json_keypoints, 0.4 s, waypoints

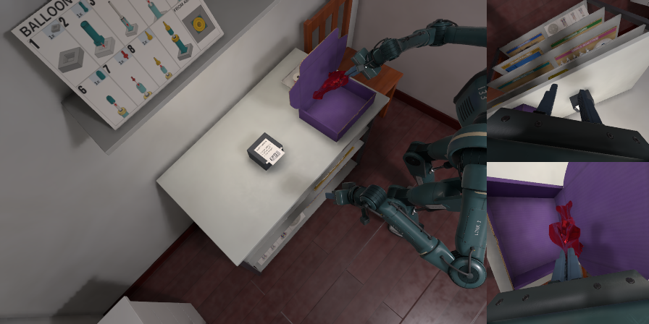R 543 -66 201, 61 8 -79, 79 -16 59, 2. L 376 417 136, 57 -6 -82, 64 65 40, 40. Base. Camera 277 800 1247, 38 -27 -88, -83 -52 -20
{"right": {"points": [469.5, -75.6, 295.7, 533.9, -63.9, 194.5, 551.4, -67.4, 207.7]}, "left": {"points": [307.1, 424.5, 234.4, 395.0, 436.8, 148.3, 356.6, 397.8, 124.3]}, "base": [0.0, 0.0, 0.000]}

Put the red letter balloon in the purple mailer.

{"right": {"points": [466.0, -75.2, 197.2, 526.3, -62.0, 93.5, 546.7, -66.2, 107.9]}, "left": {"points": [306.9, 424.9, 234.3, 394.8, 436.9, 148.3, 356.4, 398.0, 124.3]}, "base": [0.0, 0.1, 0.000]}
